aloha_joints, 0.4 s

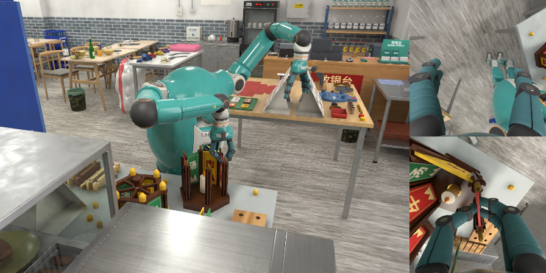R joints 94 61 -73 132 93 -83 31, 332 -114 173, 3 5 -100, 49 87 6, 0, tips 0 -7 145, 12 8 146, -12 8 146. L joints 6 136 21 109 -43 86 -60, 340 328 370, 0 0 -100, 0 -100 0, 126, tips 0 75 145, 12 -74 147, -12 -74 147. Torso joints 474. Base. Camera 1156 -902 756, -70 59 -39, 64 76 0
[0.097, 2.379, 0.366, 1.898, -0.748, 1.496, -1.054, 1.00, 0.000, 0.075, 0.145, 0.012, -0.074, 0.147, -0.012, -0.074, 0.147, 1.641, 1.072, -1.266, 2.304, 1.630, -1.444, 0.536, 0.00, 0.000, -0.007, 0.145, 0.012, 0.008, 0.146, -0.012, 0.008, 0.146, 0.474, 0.000, 0.000, 0.000]

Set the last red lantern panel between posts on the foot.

[0.097, 2.379, 0.366, 1.898, -0.748, 1.496, -1.054, 1.00, 0.000, 0.075, 0.145, 0.012, -0.074, 0.147, -0.012, -0.074, 0.147, 1.640, 1.072, -1.266, 2.304, 1.629, -1.444, 0.536, 0.05, 0.000, -0.012, 0.145, 0.012, 0.013, 0.147, -0.012, 0.013, 0.146, 0.474, 0.000, 0.000, 0.000]
